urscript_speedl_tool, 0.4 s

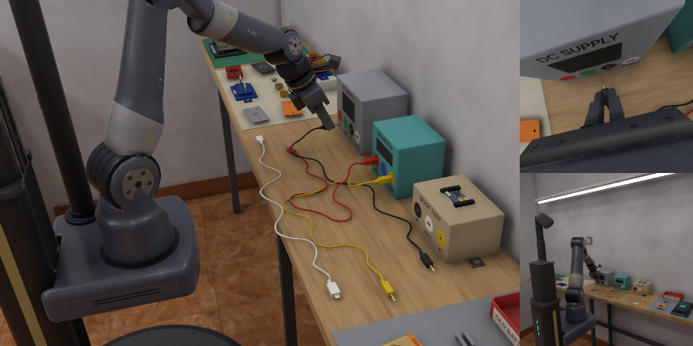R 110 613 1240, 43 90 10, 23 0 -97, 11. Base. Camera 674, -4 51 86, 100 8 0

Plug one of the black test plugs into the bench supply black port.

speedl(in_tool([0.002, 0.008, 0.005, -0.01, 0.00, 0.03]), a=5)
rq_move(255)
set_base([0.000, 0.000, 0.000])
